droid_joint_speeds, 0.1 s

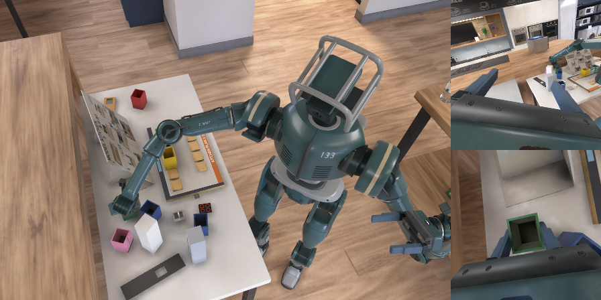R joints 84 50 -122 53 -95 78 134, 460 -568 65, -29 -41 -86, -81 58 -1, 53. L joints 14 45 53 133 -61 83 -33, 305 288 507, 58 -82 -7, -76 -50 -43, 110. Torso joints 493. Base. Camera 884 131 1411, -52 -30 -80, -52 85 2

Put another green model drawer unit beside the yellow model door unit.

[0.12, 0.07, 0.00, 0.13, -0.04, 0.09, 0.02, 0.60, 0.00, -0.01, 0.01, 0.00, 0.00, 0.01, 0.00, 0.00, 0.001, 0.000, 0.000, 0.00]
